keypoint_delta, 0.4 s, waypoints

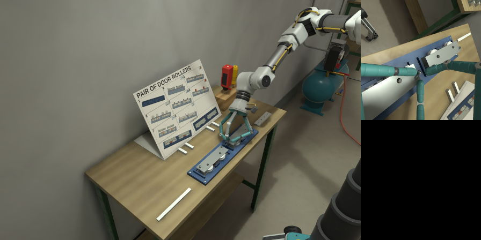R 187 768 852, -33 72 -61, -94 -32 13, 19, tips 0 -15 168, 14 7 168, -15 7 168. Base. Camera 801, -1 60 80, 100 1 0

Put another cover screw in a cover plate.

R477478465545552596550567588t500500500i500500500m501500500 B500500500
